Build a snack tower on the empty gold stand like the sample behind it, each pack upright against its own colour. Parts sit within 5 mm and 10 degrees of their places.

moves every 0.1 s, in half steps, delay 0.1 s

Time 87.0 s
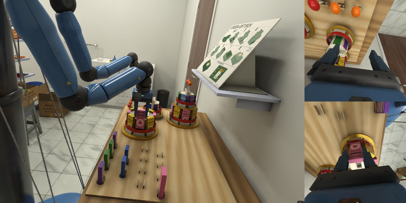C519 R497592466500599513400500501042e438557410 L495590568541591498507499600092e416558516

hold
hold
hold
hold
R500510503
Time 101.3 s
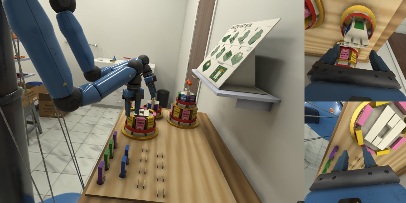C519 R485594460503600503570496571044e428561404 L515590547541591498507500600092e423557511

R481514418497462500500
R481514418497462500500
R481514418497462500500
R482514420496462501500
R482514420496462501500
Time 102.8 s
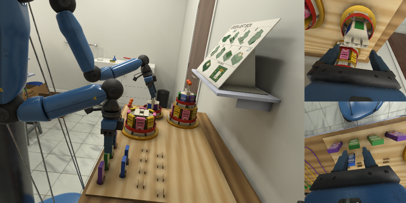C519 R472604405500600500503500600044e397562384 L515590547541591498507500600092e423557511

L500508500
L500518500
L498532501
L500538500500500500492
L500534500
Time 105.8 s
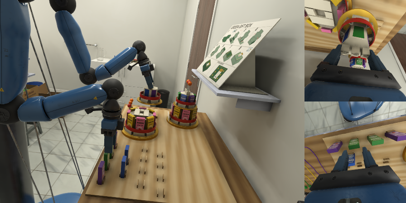C519 R473604405500600500503500600044e398562384 L507568520540591499504499600079e421559503

L475488402
L475494402499498498500
L476502409
L478508418500498500500
L485510440
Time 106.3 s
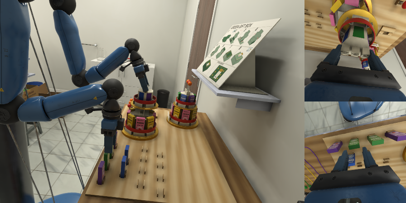C519 R473604405500600500503500600044e398562384 L500567494541591500502499600079e414561495

L491508463
L496504483
R500500500
hold
hold
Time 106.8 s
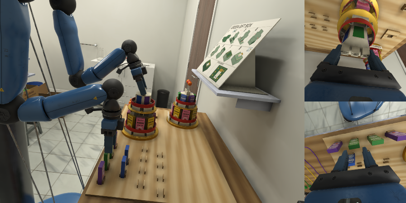C519 R473604405500600500503500600044e398562384 L499568487541591500501499600079e411562493

hold
L500508500
L500518503498502501500
L498520501
L500518500500500500500
L500516500
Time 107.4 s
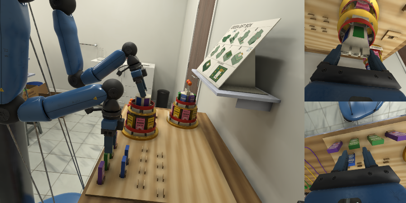C519 R473604405500600500503500600044e398562384 L499572487540592499502500600079e409562493

L498514501
L499508498
hold
hold
hold
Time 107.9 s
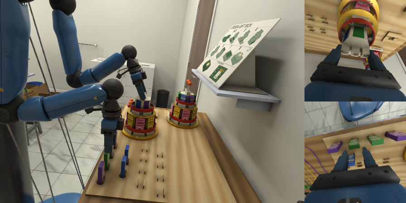C519 R473604405500600500503500600044e398562384 L499575487540592500502499600079e407563493

L500500500498500501513
hold
L499500498500500500500
hold
hold
hold
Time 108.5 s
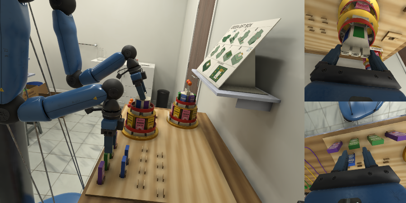C519 R473604405500600500503500600044e398562384 L499575487540592500502500600092e407563493

R499504498500498500500 L500492500
R499512498 L500478500
R499524498 L498462501500498500497
R499536498 L498450504498498501500
R499536498500500500497 L493456511494494499500
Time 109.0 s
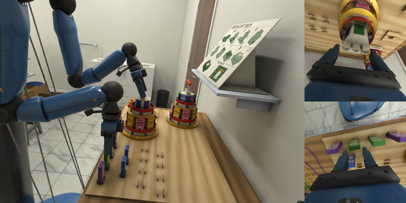C519 R472607405500600500502500600044e397562384 L498570487540592500501500600092e410562493

R500528500 L485478520490488500497
R498516501 L480498529483480501500
L476508537477474500497
L471514544477472500500
R500498500500500500497 L469520551477472500497
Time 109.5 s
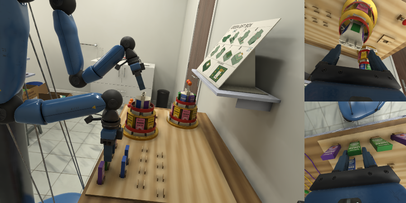C519 R472613405500600500502500600041e396562384 L494565495541591493484515598084e407563496

L465526556477472500500
R500500500500500500497 L463530560477472500497
R500500500 L463534566477472500500
R500500500500500500497 L461540570477472500497
L461546572477472500500
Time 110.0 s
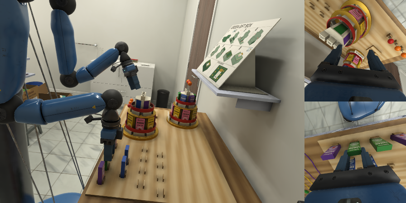C519 R472613405500600500502500600035e396562384 L484574512543589483459536584075e395564495

L460550575477472500497
L458552579477472500500
L458554579478472502497
L457554578480474501500
L458554579482476499497
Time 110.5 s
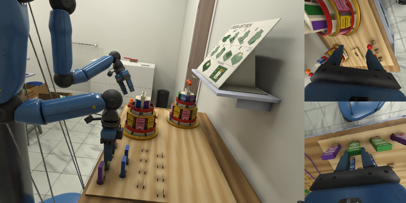C519 R472613405500600500502500600035e396562384 L473588533549584476440552560069e392564493

L460552578486480501500
L462550574491486502497
L467542562494492502500
L478530543498496501497
L489516524
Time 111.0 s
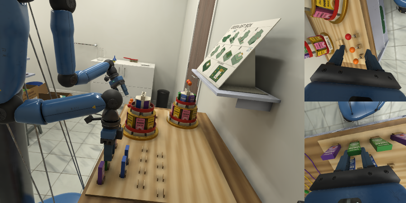C519 R472613405500600500502500600035e396562384 L463600551552581473432558545063e395564497

L496506508501500502497
hold
L500498497500500500497
hold
L500500500500500500497
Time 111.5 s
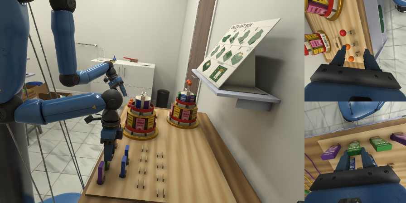C519 R472613405500600500502500600035e396562384 L462602554552581474432558545054e396564499

hold
L500498500500500500497
L500498500
R500498500 L500498500500500500497
R500488500e500486500 L500488500e500486500
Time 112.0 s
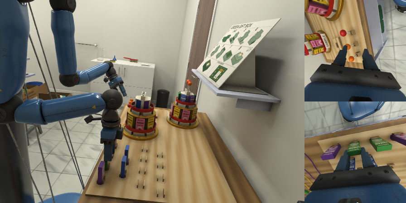C519 R472613405500600500502500600035e396562384 L462602554552581474432558545048e396564499

R500472500e500470500 L500472500500500500497e500470500
R500462500e500460500 L500462500e500460500
R500462500e500460500 L500462500500500500497e500460500
R500470500e500468500 L500470500e500468500
R500486500 L500486500500500500497
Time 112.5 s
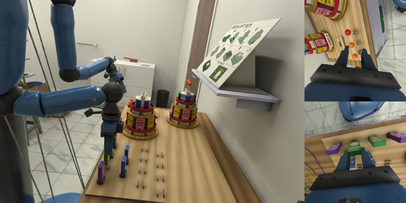C519 R472605405500600500502500600035e396553384 L462594554552581474432558545039e396554499

hold
hold
hold
hold
R509488505
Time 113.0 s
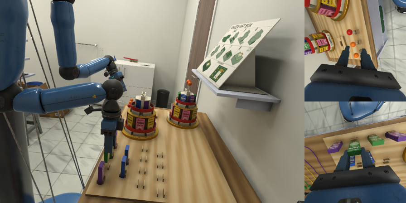C519 R472604405500600500502500600035e396553384 L462593554552581474432558545036e396554499

R522476515
R537458534
R547442552500500497500 L500500500
R549436571504500492500
R545438582507500489500
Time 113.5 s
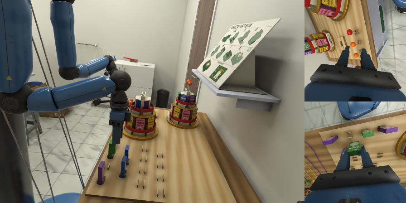C519 R481593414502600500502500600035e409554387 L462593554552581474432558545036e396554499

R546446586507500489500
R554452587507500492500
R559458586505500493500
R562462587506498495500
R560464588
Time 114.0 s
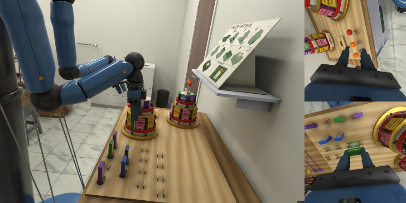C519 R496580438510599505502494600035e429552399 L462593554552581474432558545036e396554499

R559464586
R557464587
R552466591501500502500
R543474596499500506500
R533482599496500508500
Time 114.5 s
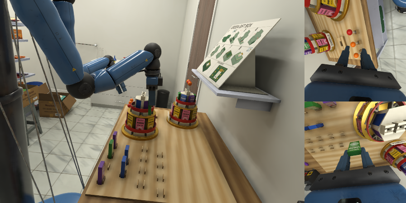C519 R512571463509599507501493600035e449541417 L462593554552581474432558545036e396554499

R513494600493500511500
R494506592492500512500
R487510570493500508500
R488508543
R494506518
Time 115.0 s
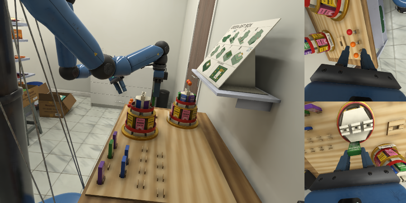C519 R513571486500600500502500600035e457529432 L462593555552581474432558545036e396554499

R497502502
hold
hold
hold
hold
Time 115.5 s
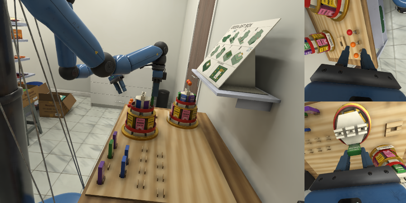C519 R513571487500600500502500600035e457529432 L462593554552581474432558545036e396554499

R496510498
R495520497497500500500
R498526497
R499528498
R499532498
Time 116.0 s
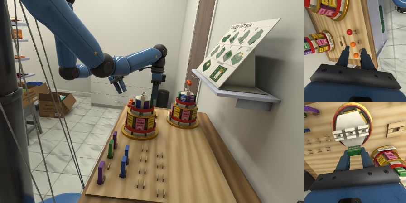C519 R512576487500600499502501600035e456530432 L462593554552581474432558545036e396554499

R500530500
R500524500
R500516500
R500508500
R499502498
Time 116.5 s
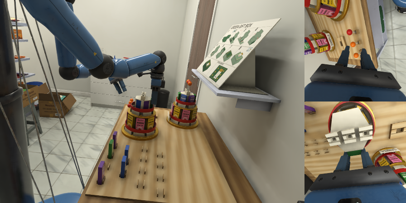C519 R512583487500600499502501600035e456531431 L462593554552581474432558545036e396554499

hold
hold
R500500500500500500508
hold
hold
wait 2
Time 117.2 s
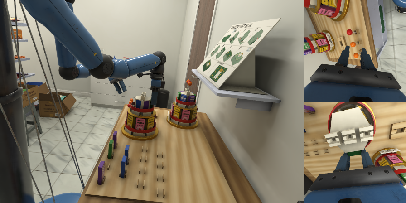C519 R512583487500600499502501600042e456531431 L462593554552581474432558545036e396554499

hold
R500496500
R500484500
R499468498
R499454496
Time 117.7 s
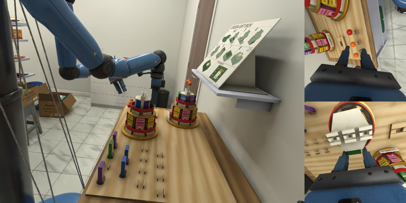C519 R512579487500600499502501600043e456531432 L462593554552581474432558545036e396554499

R500448487
R497460464502500499500
R493482439505500496500
R488502418506500495500
R484516403503500495500
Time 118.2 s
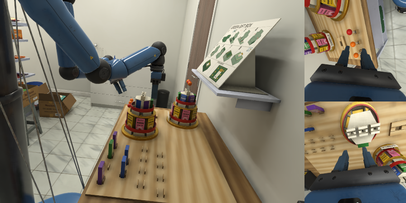C519 R511572475503600502502498600043e452538423 L462593555552581474432558545036e396554499

R477532401
R471544406
R469550410497500502500
R467552411497500505500
R467554411495500507500
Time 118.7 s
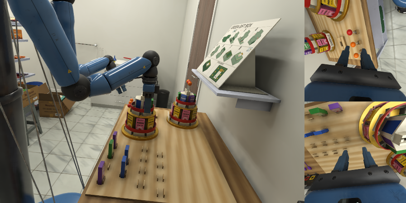C519 R504582451504600502502498600043e441547408 L462593554552581474432558545036e396554499

R467554411495500507500
R467554411
R467552414
R468552415
R472546423
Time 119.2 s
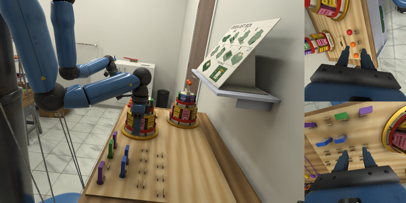C519 R495597427500600500502500600043e425553395 L462593554552581474432558545036e396554499

R478536443
R487522467
R495510484
hold
hold
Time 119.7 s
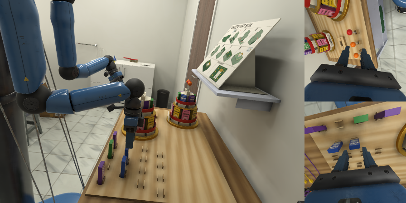C519 R490604416500600500502500600043e415554390 L462593554552581474432558545036e396554499

hold
hold
R500508500
R500520500
R500532500
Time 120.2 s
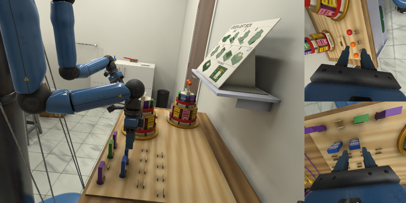C519 R490605416500600500502500600043e416554390 L462593554552581474432558545036e396554499

R500538500500500500497
R500532500
R500520500
R500510500
R500502500500500500497
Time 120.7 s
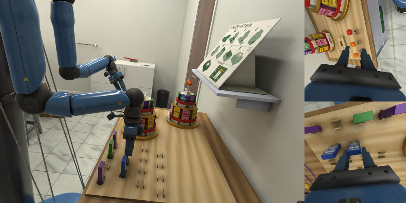C519 R491613416500600500502500600040e415554389 L462593554552581474432558545036e396554499

hold
R500500500500500500497
hold
R500500500500500500497
R500498500
R500484500
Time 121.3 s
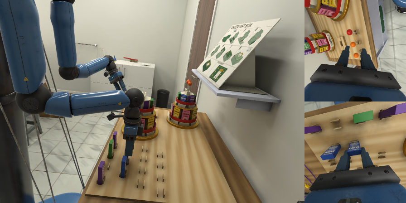C519 R491613416500600500502500600035e415554389 L462593554552581474432558545036e396554499

R500468503
R506450513500496500500
R515438529500492500500
R532438553500482500500
R544444575500472500500
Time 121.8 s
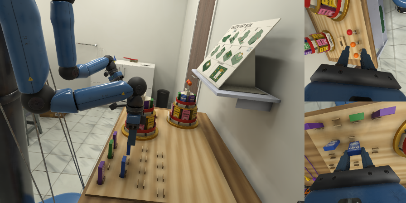C519 R493601420500600500497500600035e418554391 L462593554552581474432558545036e396554499

R547450585500468500500
R550454588500466500500
R550456588500466500500
R548458589500468500500
R548458589500468500500
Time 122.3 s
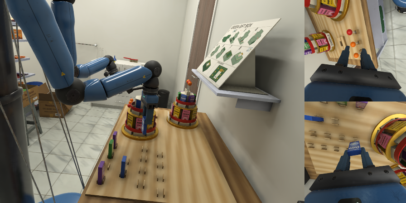C519 R508587446500600499464501593035e442547406 L462593554552581474432558545036e396554499

R548458589500468500500
R548460589500470500500
R548460589500468500500
R544460590502466499500
R540462591502464499500
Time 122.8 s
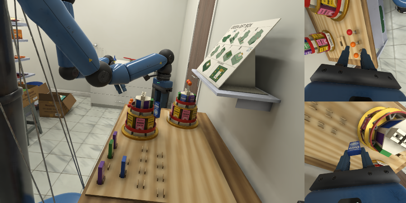C519 R521576471500600499437501577035e459533424 L462593554552581474432558545036e396554499

R530464589502462499500
R512468582502464499500
R480480575500472500500
R450492566500478500500
R427502553502486499500
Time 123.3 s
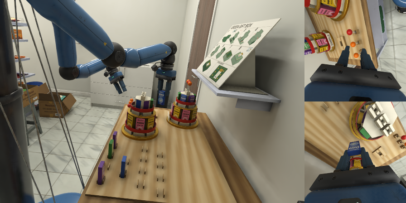C519 R521570494500600499417501555035e463519439 L462593554552581474432558545036e396554499

R417506541502492499500
R432508527
R457506514
R481504505
hold
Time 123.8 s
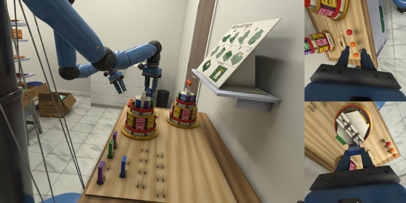C519 R505571500501600499415501552035e455525440 L461593554552581474432558545036e396554499

hold
hold
hold
hold
R499508498
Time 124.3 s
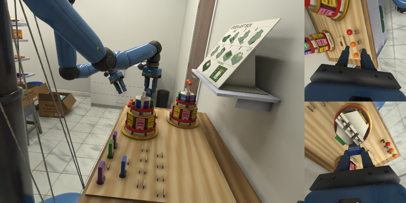C519 R506571500501600499415501552035e455525440 L462593554552581474432558545036e396554499

R498520497501500502500
R498528497
R502530499
R500530500
R500530500
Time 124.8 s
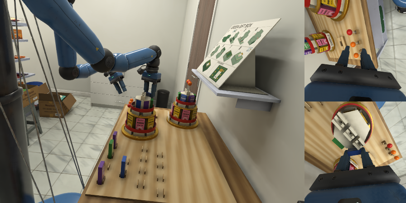C519 R506578500500600500415500552035e454526439 L462593554552581474432558545036e396554499

R498524501
R500516500
hold
hold
hold
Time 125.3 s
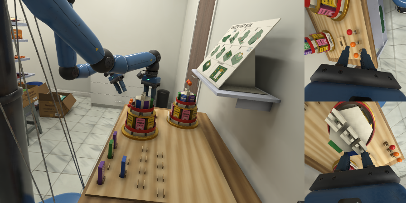C519 R506583500500600500415500552035e454526439 L462593554552581474432558545036e396554499

R499500498500500500508
hold
hold
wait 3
R500492500
R500478500
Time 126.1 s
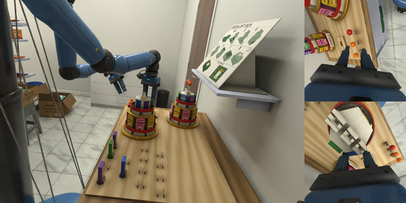C519 R505583500500600500415500552043e454527439 L462593554552581474432558545036e396554499

R496456501
R490434503502502499500
R480430501503508495500
R464440493507514492500
R453462479511522491500
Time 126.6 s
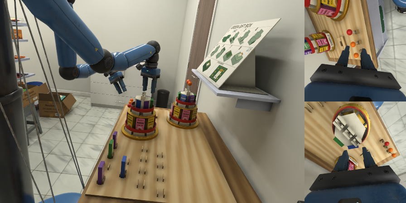C519 R502568500503600502417501556043e451529437 L462593554552581474432558545036e396554499

R448484460512528490500
R447502443511532488500
R443512433511534491500
R442524424509534493500
R447534417506536495500
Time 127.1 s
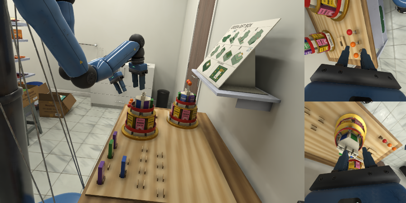C519 R488566487515598511436501577043e435546420 L462593554552581474432558545036e396554499

R454542414503536498500
R464548411499536498500
R470552408497536500500
R476554409497534500500
R477554411498534497500
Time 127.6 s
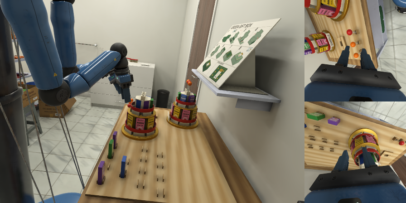C519 R477577465520598507462501593043e422553402 L462593554552581474432558545036e396554499

R479554409499534496500
R480556411502532496500
R480556411502530493500
R481554413502526493500
R481552415502518496500
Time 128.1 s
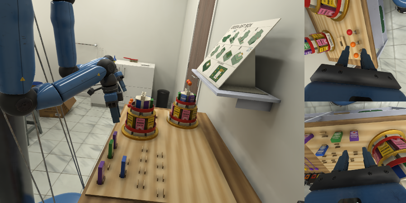C519 R471594437526597500495501600043e402553377 L462593554552581474432558545036e396554499

R485542430500510497500
R489528455
R493516475500502500500
hold
R502500499
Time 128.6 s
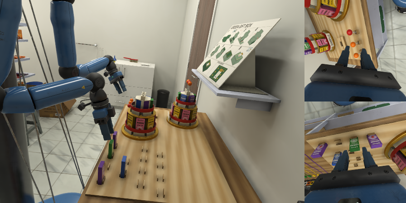C519 R467602424527596499503500600043e393550371 L462593554552581474432558545036e396554499

R501500502
hold
hold
hold
R500510500500498500500
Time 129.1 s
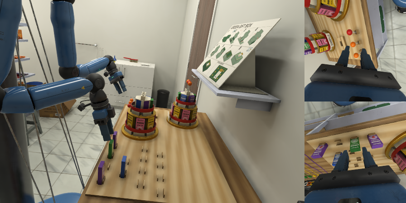C519 R468603424527596499503500600043e393550371 L462593554552581474432558545036e396554499

R500522500
R499536498
R499544498500500500497
R499538498
R500524500
